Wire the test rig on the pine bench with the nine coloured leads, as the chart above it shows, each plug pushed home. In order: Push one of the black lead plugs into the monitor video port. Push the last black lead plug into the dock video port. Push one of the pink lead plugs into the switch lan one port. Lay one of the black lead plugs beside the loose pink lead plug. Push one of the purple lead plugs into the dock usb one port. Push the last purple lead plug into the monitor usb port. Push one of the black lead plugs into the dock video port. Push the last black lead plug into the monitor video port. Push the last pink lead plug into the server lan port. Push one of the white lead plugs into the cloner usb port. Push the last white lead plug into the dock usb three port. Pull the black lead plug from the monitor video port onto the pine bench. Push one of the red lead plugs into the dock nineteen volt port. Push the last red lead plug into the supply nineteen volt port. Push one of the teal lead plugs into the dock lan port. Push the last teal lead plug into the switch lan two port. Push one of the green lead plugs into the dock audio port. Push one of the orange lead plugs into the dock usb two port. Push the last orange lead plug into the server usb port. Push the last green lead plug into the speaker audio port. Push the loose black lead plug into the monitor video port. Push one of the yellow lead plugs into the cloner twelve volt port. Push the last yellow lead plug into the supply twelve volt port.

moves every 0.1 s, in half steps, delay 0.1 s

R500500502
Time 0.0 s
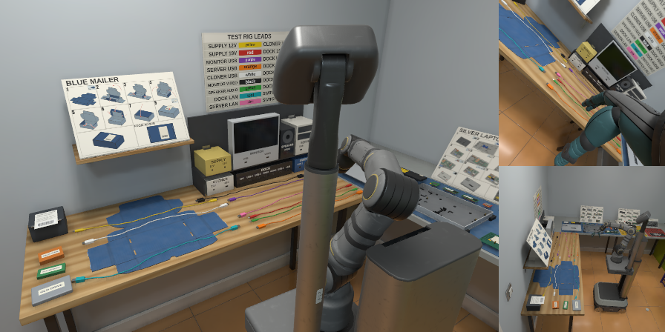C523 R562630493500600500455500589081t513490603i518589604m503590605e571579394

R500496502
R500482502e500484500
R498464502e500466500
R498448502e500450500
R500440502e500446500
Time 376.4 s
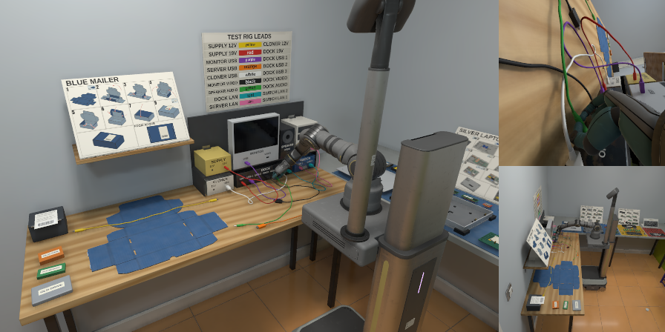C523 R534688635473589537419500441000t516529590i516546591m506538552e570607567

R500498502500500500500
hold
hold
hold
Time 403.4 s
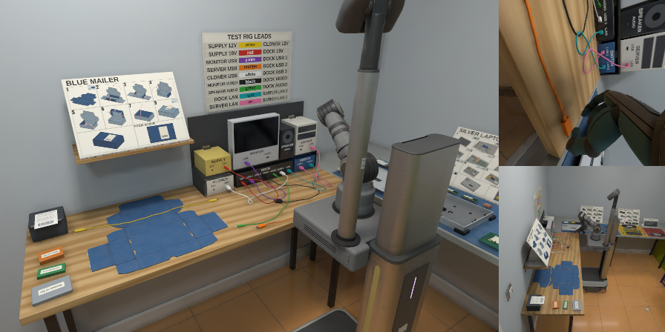C523 R633684598549582529449500586014t515521591i514558592m505537563e579582560

R507528505
R505526503
R502524502
R500520502
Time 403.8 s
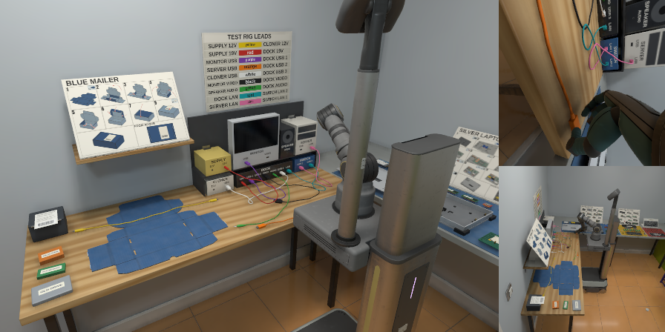C523 R634689599550582529450499587014t515521591i514558592m505537563e580586563

R502514502
hold
Rt500499500
Rt500499501
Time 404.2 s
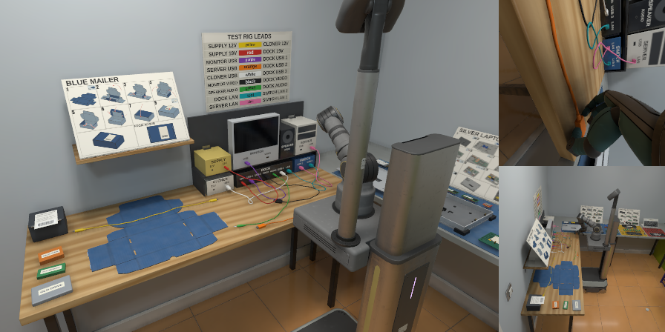C523 R634691599550582529450499587014t514521590i514558591m505537563e580588564

hold
Rt500499501
Rt501502501i500498501
Rt501504501i500496501
hold
Rt501504500i501495500
Ri501495500
hold
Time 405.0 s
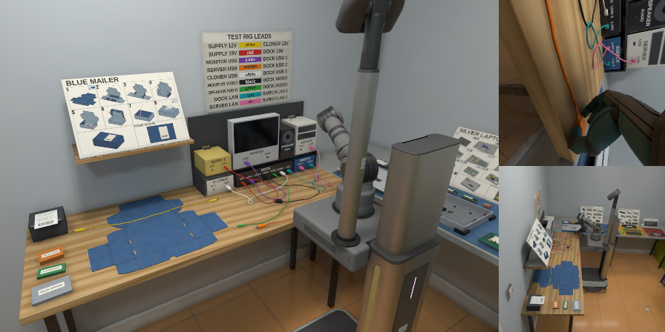C523 R634690600550582529450499587009t514524590i514555591m505537563e580588564

Rt501502500i501495500
hold
Rt500502501i500496501
Rt500501499i500497499
Rt502510495i502490495m500500498
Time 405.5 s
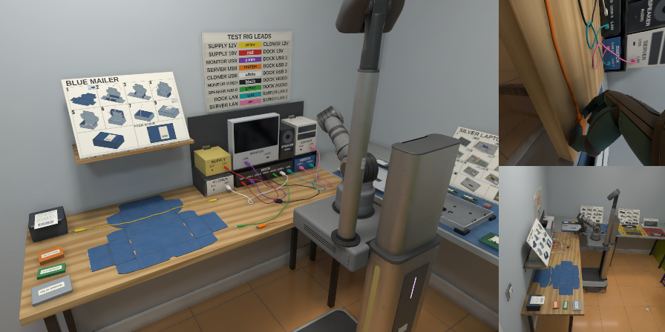C523 R634690600550582530450499587006t514526590i515552591m505537563e580587564

Rt503517490i504483489m500500497
R500502498t503518490i504482489
R500488498498498498500t503519489i504481488m500500497
R496470499498496498500m500500497
